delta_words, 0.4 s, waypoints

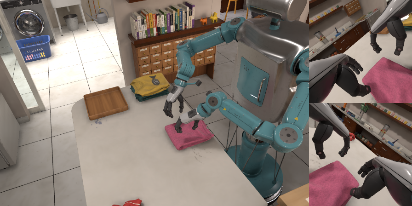R 53 784 927, 9 98 -16, -83 -1 -56, 47, tips 15 16 125, 21 78 126, 4 78 125. L 97 785 811, -3 98 18, 99 1 11, 48, tips 15 -15 124, 21 -78 126, 4 -78 125. Base. Camera 899, -4 61 79, 100 7 0

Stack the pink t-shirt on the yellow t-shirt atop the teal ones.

R left 37 down 55 near 21 tipaway 1 cw 2 tipright 3 open 1t500500500i500500500m500500500 L left 42 down 54 near 9 tipaway 1 ccw 2 tipright 2 open 1t500500500i500500500m500500500 B500500500
